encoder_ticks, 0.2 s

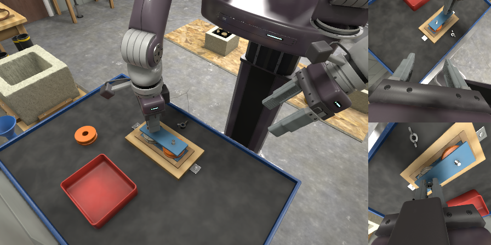R joints -16 47 25 68 0 40 -135, 517 -56 71, -1 -1 -100, 48 88 -1, 16. L joints 24 0 48 106 69 40 41, 409 196 194, 36 -50 -79, -82 -58 -1, 65. Torso joints 896. Base. Camera 773 251 532, -51 -41 -75, -64 77 2
1864,2582,2338,2823,2045,2503,515,16,2320,2048,2596,3250,2833,2508,2515,65,896,0,0,2048

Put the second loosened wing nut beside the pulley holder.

1864,2560,2335,2835,2045,2517,532,0,2320,2048,2596,3251,2833,2508,2515,65,896,0,0,2048
